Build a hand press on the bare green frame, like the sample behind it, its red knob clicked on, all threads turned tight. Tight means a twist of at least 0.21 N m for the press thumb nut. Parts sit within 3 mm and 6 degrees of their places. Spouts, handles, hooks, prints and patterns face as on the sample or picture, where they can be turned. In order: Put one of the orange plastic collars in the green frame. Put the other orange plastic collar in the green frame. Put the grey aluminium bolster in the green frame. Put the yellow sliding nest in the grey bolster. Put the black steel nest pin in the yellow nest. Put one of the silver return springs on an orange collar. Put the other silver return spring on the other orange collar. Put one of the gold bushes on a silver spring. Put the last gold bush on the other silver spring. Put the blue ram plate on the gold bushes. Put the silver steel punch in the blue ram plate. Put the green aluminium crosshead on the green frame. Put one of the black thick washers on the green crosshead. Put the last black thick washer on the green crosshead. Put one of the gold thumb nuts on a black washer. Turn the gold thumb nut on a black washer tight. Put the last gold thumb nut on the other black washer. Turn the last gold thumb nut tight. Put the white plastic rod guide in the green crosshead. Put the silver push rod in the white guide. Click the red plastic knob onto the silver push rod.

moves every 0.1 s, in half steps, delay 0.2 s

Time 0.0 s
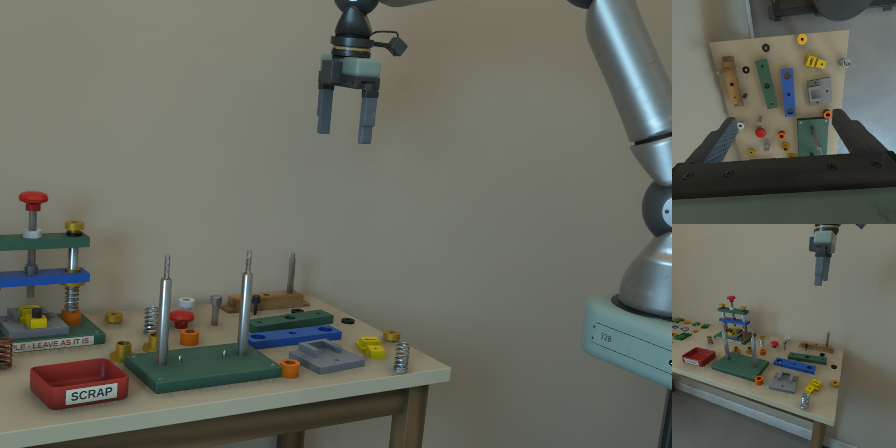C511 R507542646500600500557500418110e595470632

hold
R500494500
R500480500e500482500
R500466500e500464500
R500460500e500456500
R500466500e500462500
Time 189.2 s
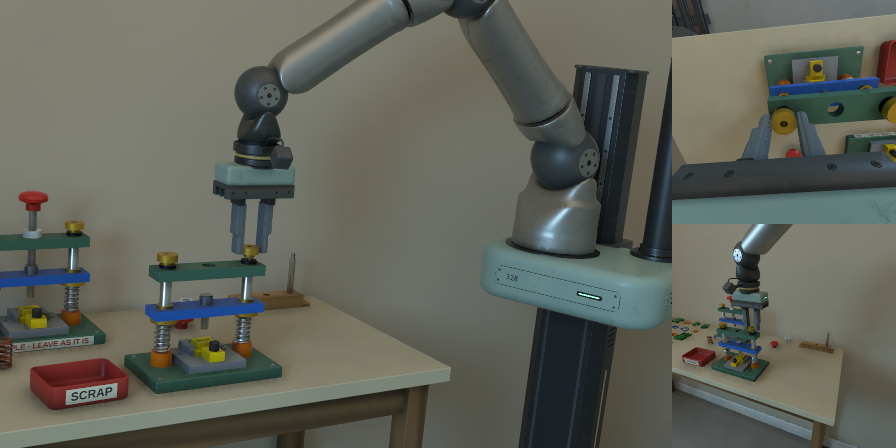C511 R476583598500600500417500444029e548478631

R500502500500536500500
R500502500500560500500
R500504500500576500500e506504486
R500504500500586500500
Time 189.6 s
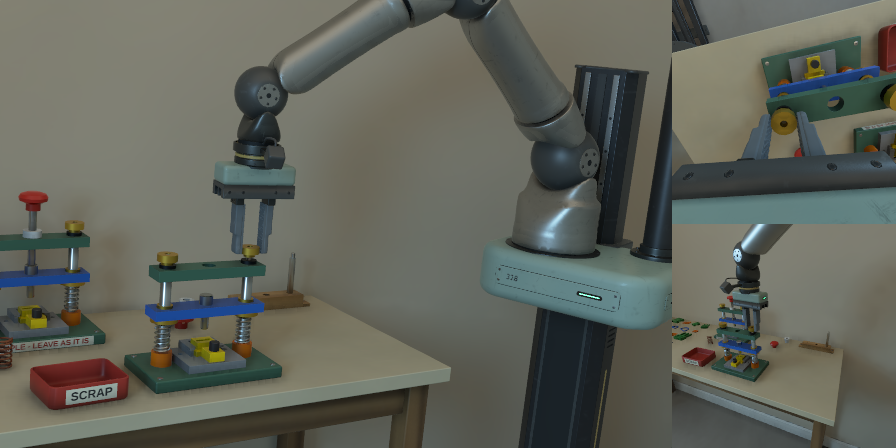C511 R476583598500600500406500466029e549479628

R500504500500588500500
R500504500500586500500
R500504500500578500500
R500504500500560500500
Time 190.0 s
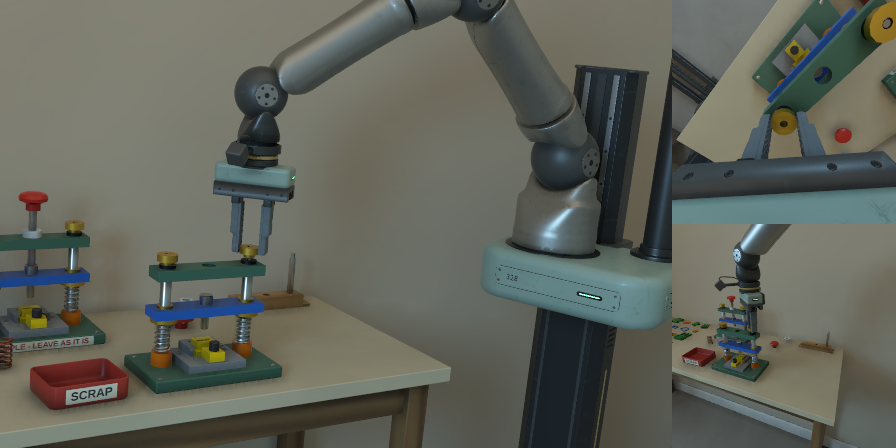C511 R477583598500600500404500530029e551480624

R500504500500530500500
hold
hold
R500500500
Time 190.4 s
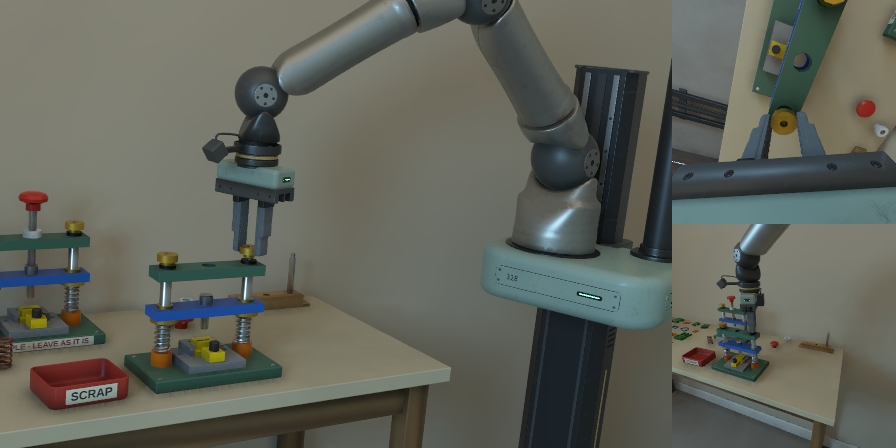C511 R477583598500600500416500554029e552480622

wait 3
R500502500500466500510
R500504500500430500500
R500502500500410500500
R500500500500400500500
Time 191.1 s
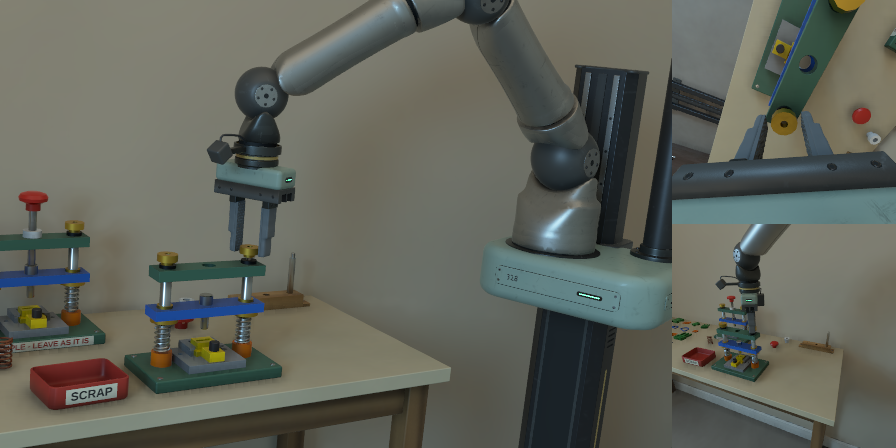C511 R477583598500600500405500531039e551480624

R500500500500394500500
R498500501500392500500
R500500500500394500500
R500500500500394500500
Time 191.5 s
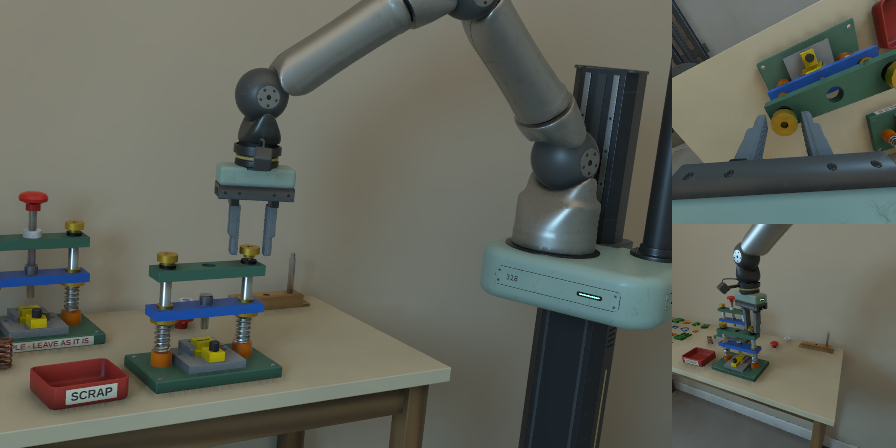C511 R477583599500600500411500455039e548478630

R500500500499392498500
R500500500499394498500
R500500500500394500500
R500500500500394500500e482500534
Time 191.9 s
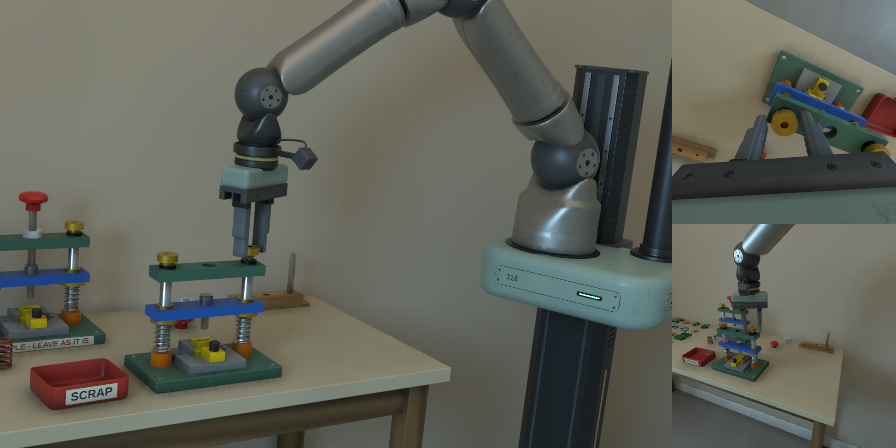C511 R476583599500600500471500404039e545478636

R500500500500394500500
R500500500500392500500
R501500498500392500500
R500502500500394500500
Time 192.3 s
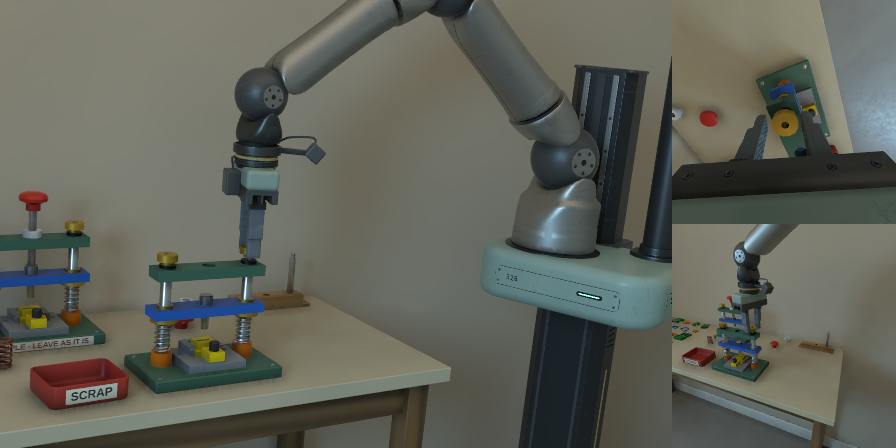C511 R477583598500600500550500413039e541478642

R501502502500394500500
R500500500499394498500
R500498500499394498500
R500500500500392500500
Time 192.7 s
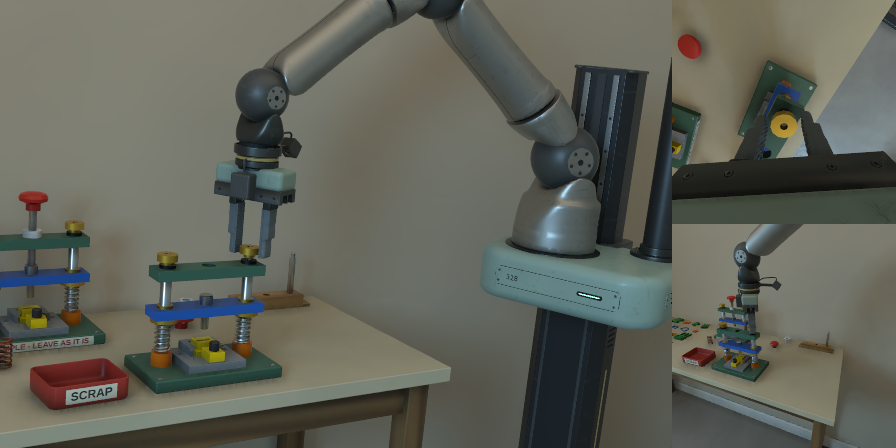C511 R477583598500600500597500476039e537480648

R502500499500392500500
R500500500500394500500e480514532
R498500501500394500500
R500502500500394500500
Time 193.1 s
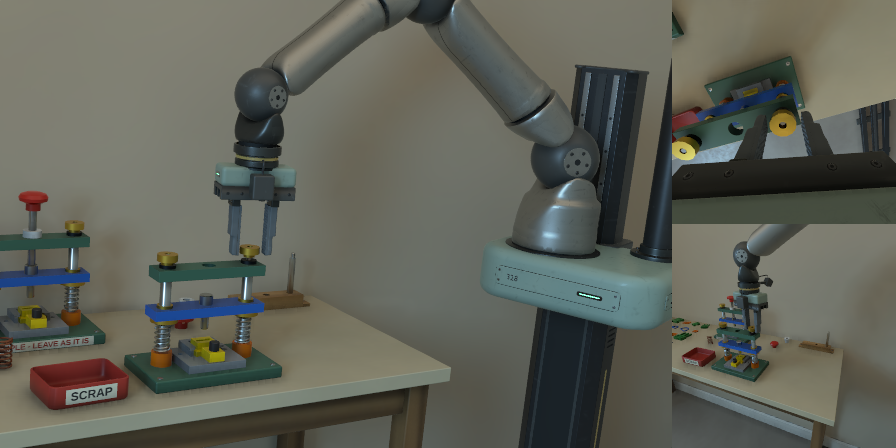C511 R477583598500600500584500555039e534482654

R499500498498394501500
R500500500498394501500
R501500502500404500500
R502500499500420500500
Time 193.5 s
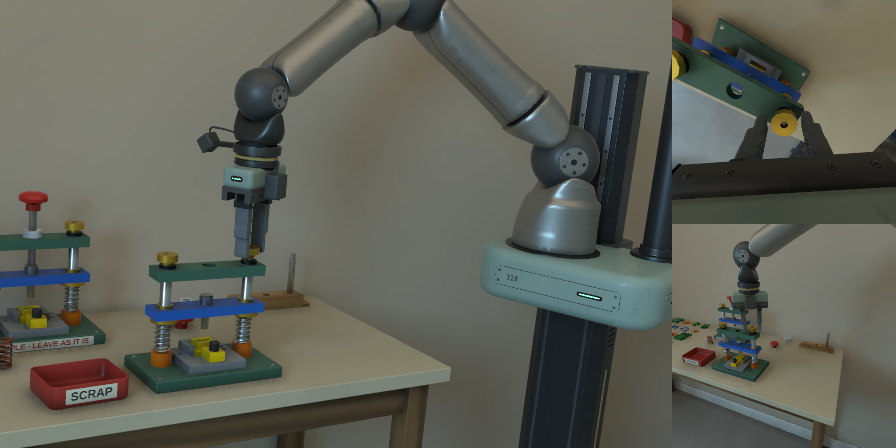C511 R476583598500600500518500598039e530485660

R500502500500454500500
R498502501500484500500
hold
hold
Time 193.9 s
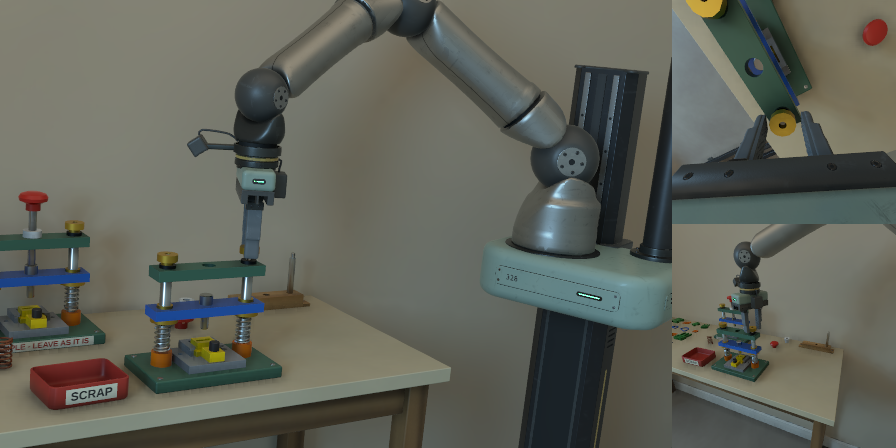C511 R476583599500600500480500598039e528487663

R502500499500536500461
R502500499500572500500
R500498500500592500500
R500498500500602500500e513486480
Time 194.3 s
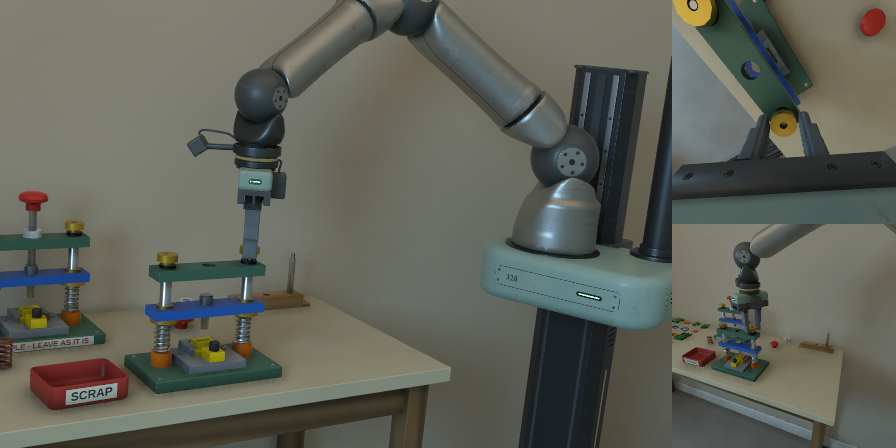C511 R477583598500600500507500600029e529486661

R501498502500608500500
R501498502500610500500
R501498502502610499500
R501498502502608499500
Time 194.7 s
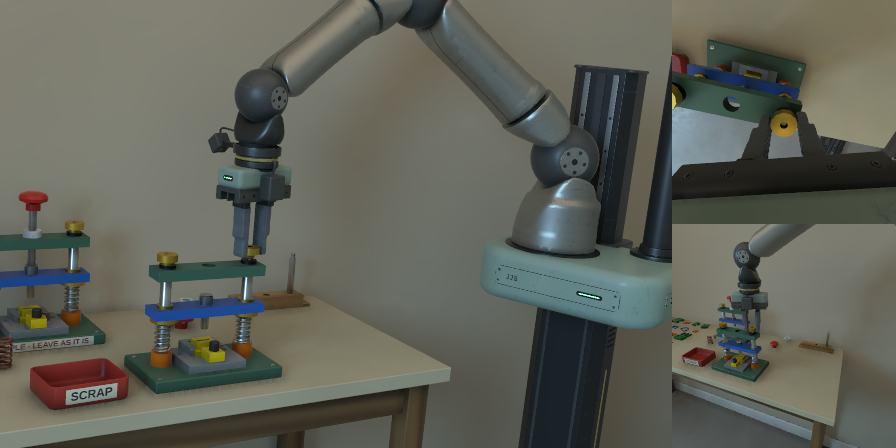C511 R477583598500600500576500565029e533482656

R501498502500608500500
R501498502500610500500
R501498502502610499500
R501498502502608499500
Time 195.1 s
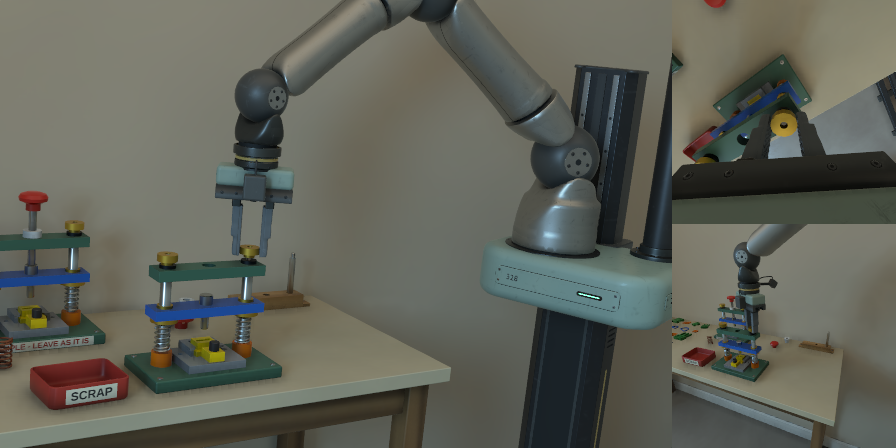C511 R476583598500600499600500498029e536480651

R501498502500608500500
R501498502500610500500
R501498502499610498500e513498478
R501498502499608498500
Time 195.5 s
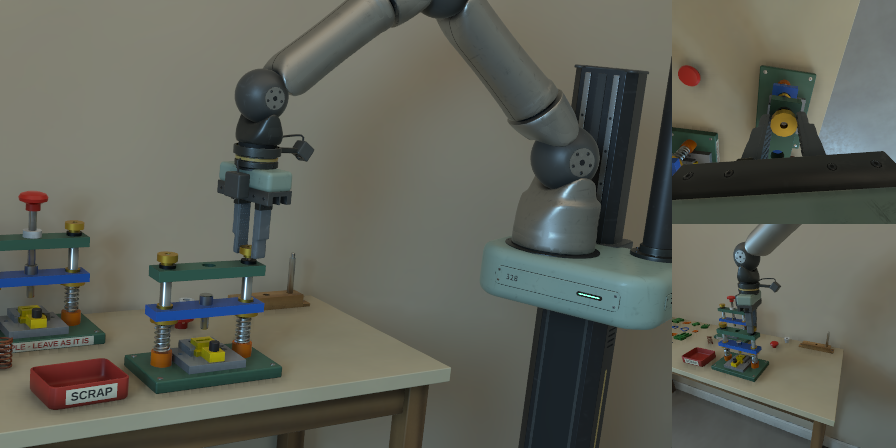C511 R476583598499600500558500419029e541478642

R502498501500608500500
R502498501500610500500
R502498501500610500500
R502498501500608500500
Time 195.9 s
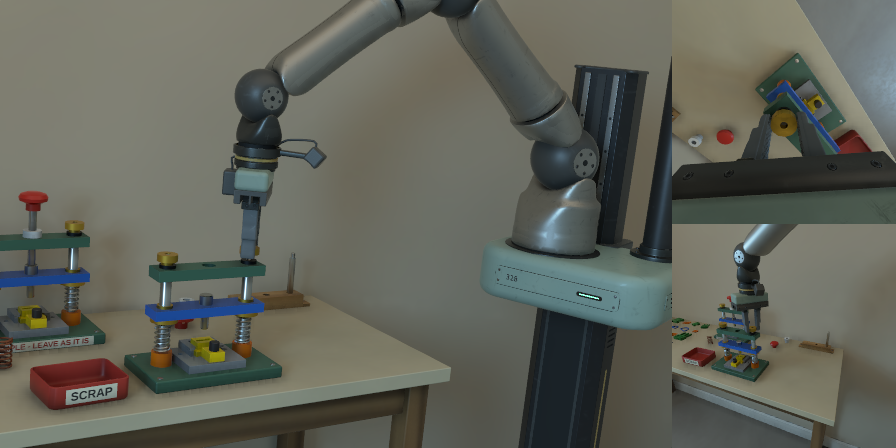C511 R476584598500600500479500402029e544478636

R502498499499608498500
R502498499500608500500
R500498500500608500500
R500498500500608500500e513504478
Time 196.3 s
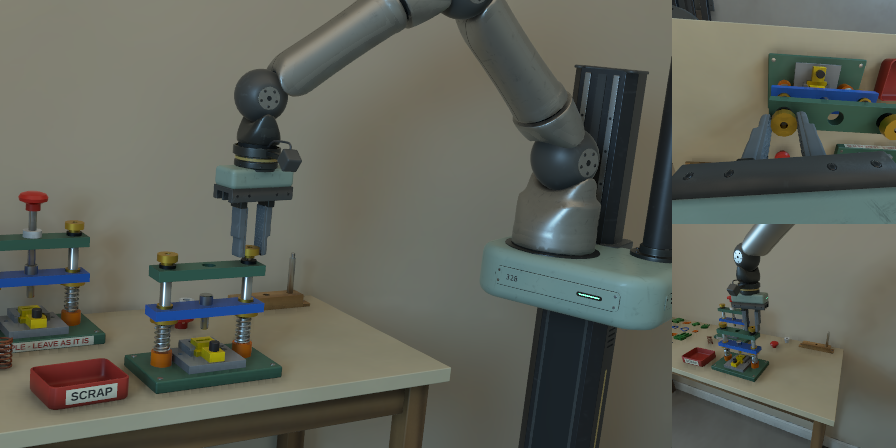C511 R476584598500600500414500449029e548479630

R500498500500598500500
R500498500500582500500
R500498500500548500500
hold
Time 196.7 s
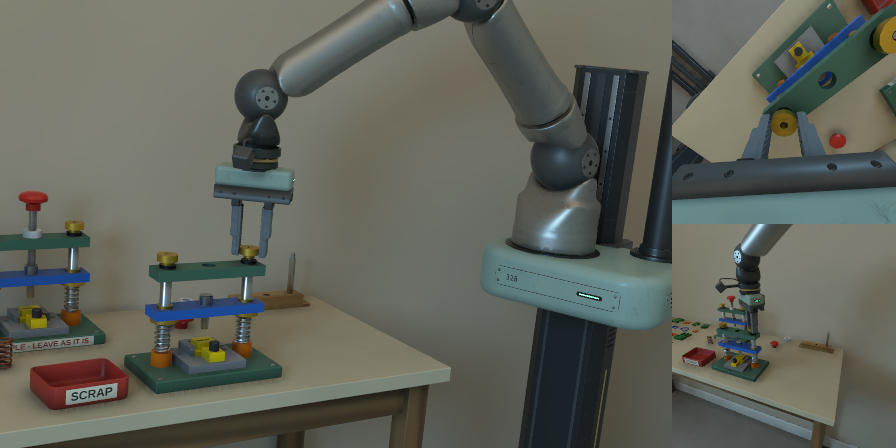C511 R477584598500600500402500519029e550480625

R500498500500502500500
hold
R500498500500494500510
R500498500500466500500
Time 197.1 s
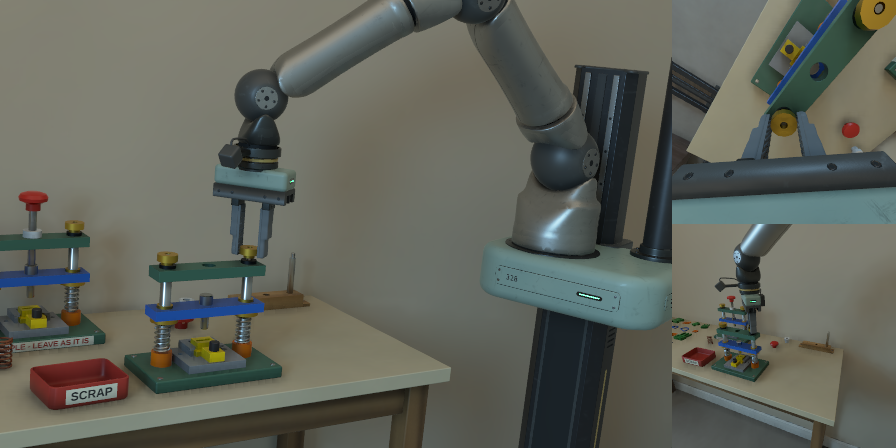C511 R477584598500600500403500526029e551480624

R500498500500432500500
R500500500500410500500
R500500500500396500500
R501500502500392500500
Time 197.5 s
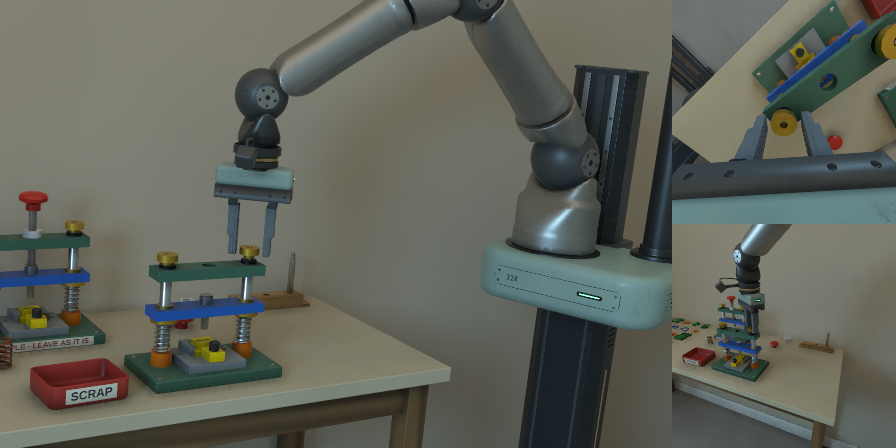C511 R476583598500600500402500482039e549479628

R501500502500392500500
R500500500500392500500
R500500500500390500500
R500500500500390500500
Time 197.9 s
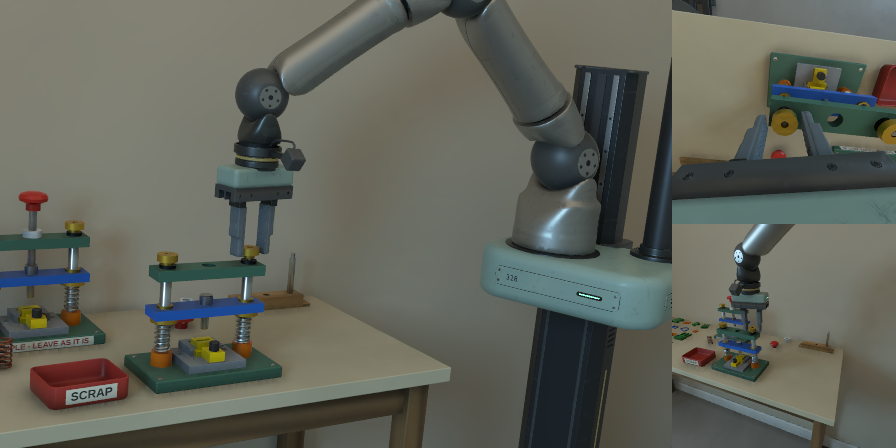C511 R477583598500600500447500416039e546478634

R500500500500392500500
R500500500500392500500e480502532
R500502500502392499500
R500502500500392500500
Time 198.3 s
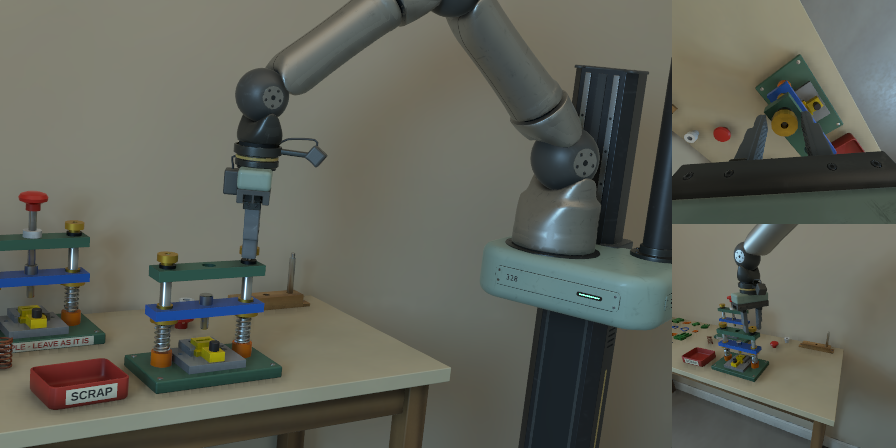C511 R477583598500600500516500401039e543478638

R501500498500392500500
R501500502500392500500
R500500500500390500500
R500500500500390500500
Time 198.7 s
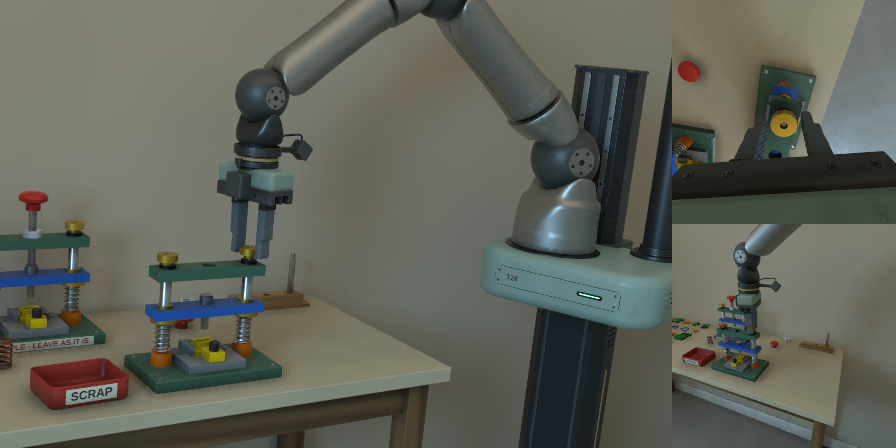C511 R477583598500600500589500454039e539479646

R500500500500392500500
R500500500500392500500e478514533
R500500500500392500500
R500500500500392500500
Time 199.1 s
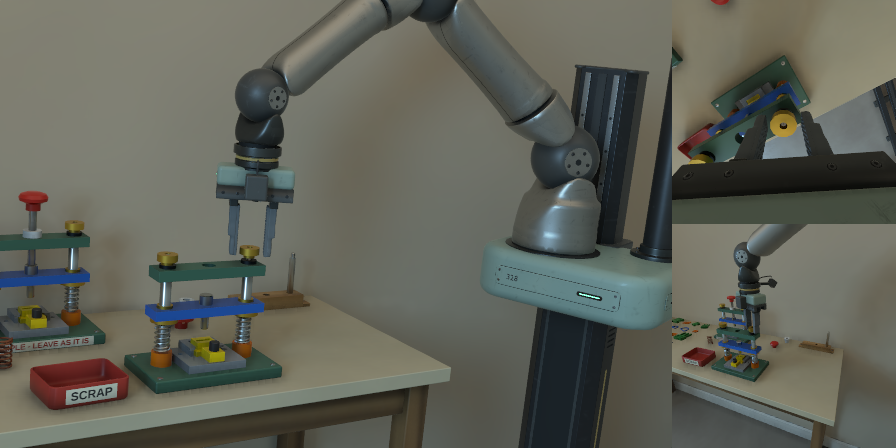C511 R477583598500600500594500534039e535481653

R502502499500390500500
R500500500500392500500
R500500500500394500500
R500500500500402500500
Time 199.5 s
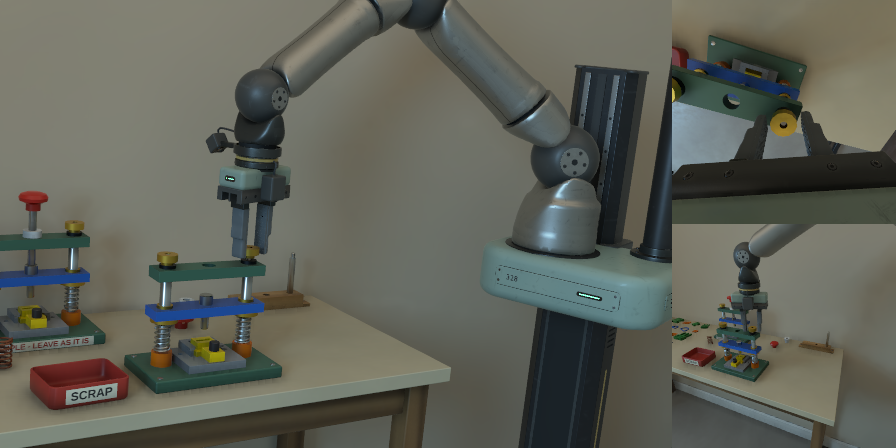C511 R477583598500600500539500592039e531484659

R500500500500418500500
R500500500500452500500
hold
hold
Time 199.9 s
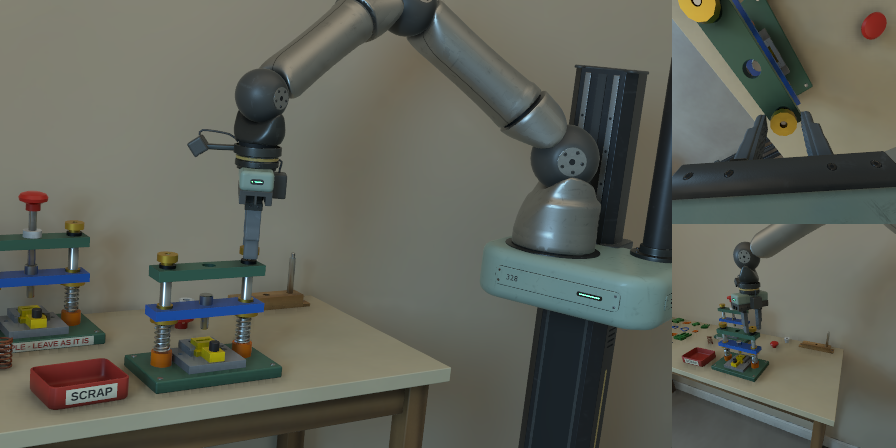C511 R476583599500600500481500598039e528487663

hold
R500500500500534500461
R500500500500570500500
R500500500500592500500e512488482
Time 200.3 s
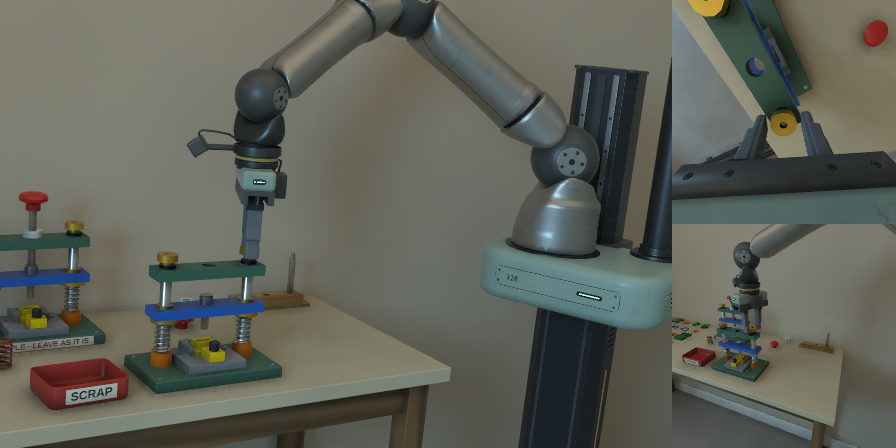C511 R477583598500600500490500600029e529486662

R500500500500604500500
R501500502500608500500
R501500502500610500500
R501500502500610500500
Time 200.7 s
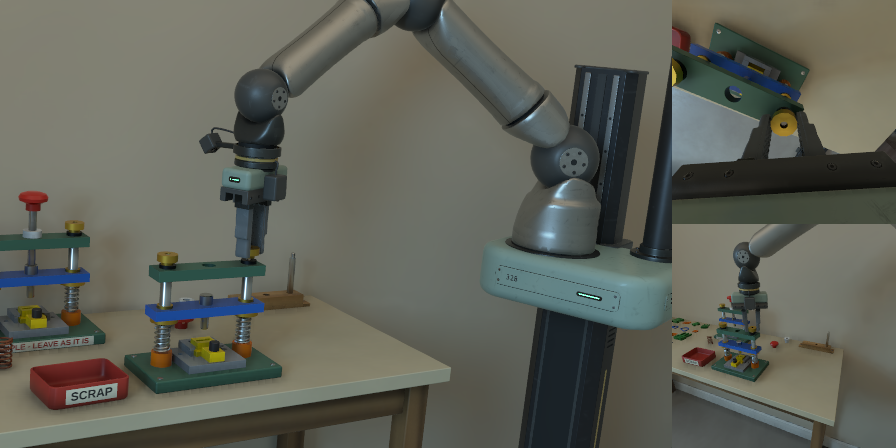C511 R477583598500600500561500579028e532483657

R501500502500610500500
R501500502500608500500
R501500502502608499500
R501500502502610499500
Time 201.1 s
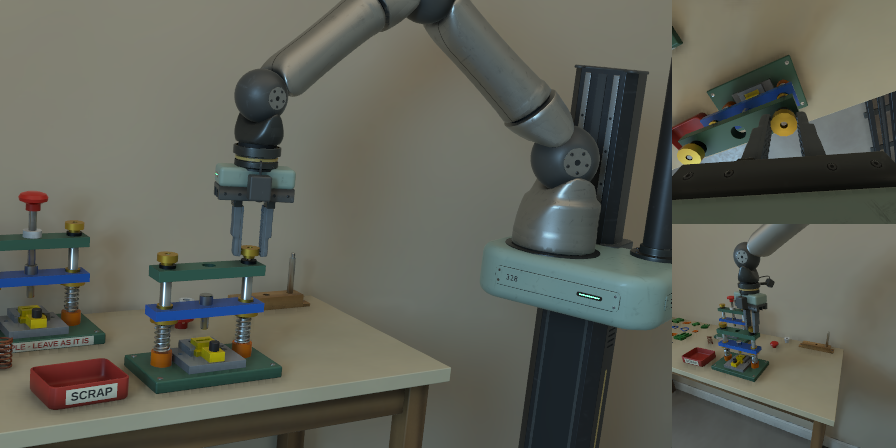C511 R476583598500600499600500509028e536480651

R501500502500610500500
R501500502500608500500e513494478
R501500502502608499500
R501500502502608499500
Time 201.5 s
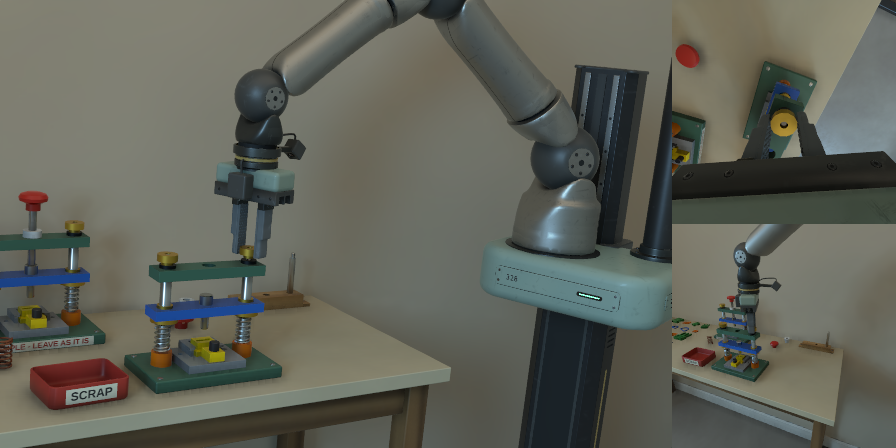C511 R476584598500600500574500432028e540479644

R501500502500608500500
R501500502500610500500
R501500502500610500500
R502500501500608500500
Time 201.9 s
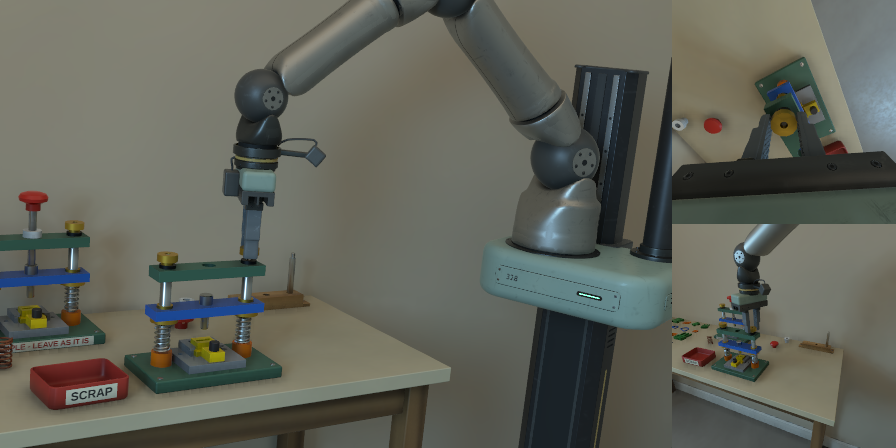C511 R476584598500600500500500400028e543478638

R502500501500608500500
R500500500500608500500
R500500500500608500500
R500500500500610500500
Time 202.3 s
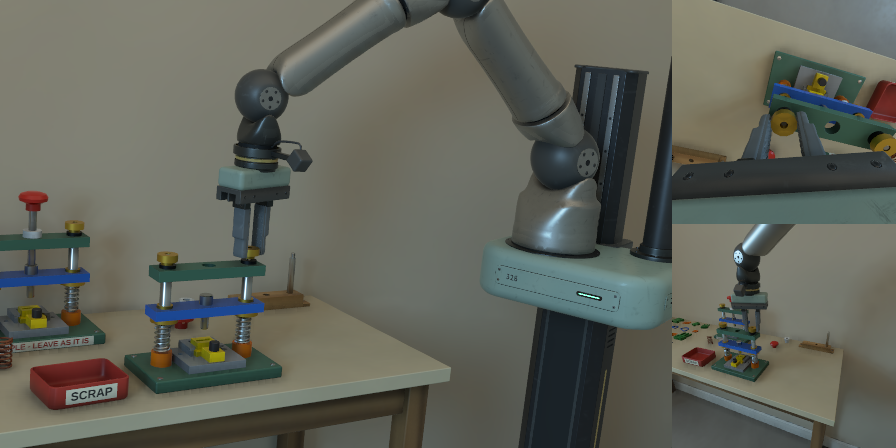C511 R476584598500600500427500432028e547478631

R500500500500608500500e513504478
R500500500500596500500
R500500500500580500500
R500500500500548500500
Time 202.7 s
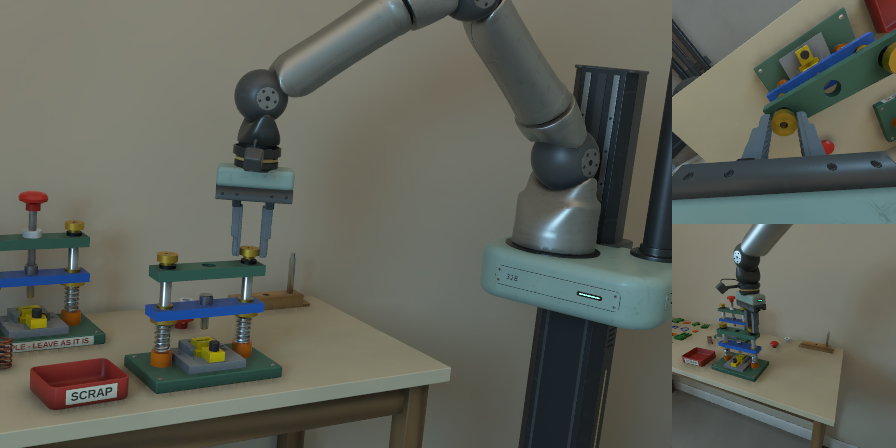C511 R477584598500600500400500504028e550479626

hold
R500498500500502500500
hold
R500500500500494500510
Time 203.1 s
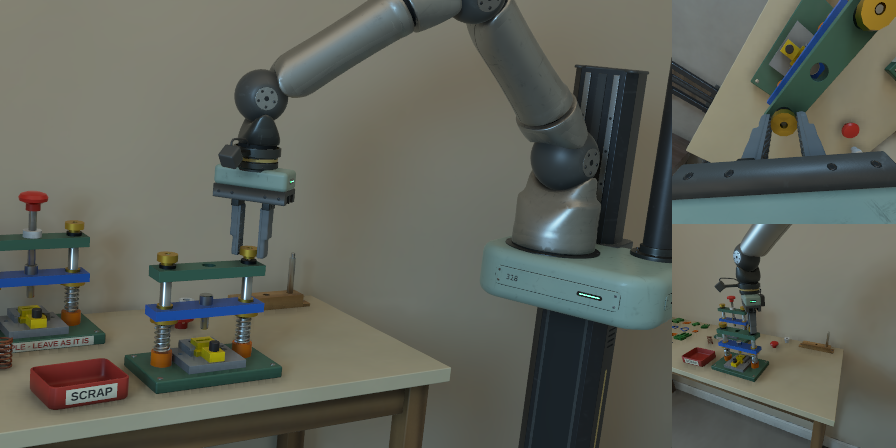C511 R477584598500600500403500526028e551480624

R500500500500466500500
R500500500500434500500
R500500500500410500500
R500500500500396500500
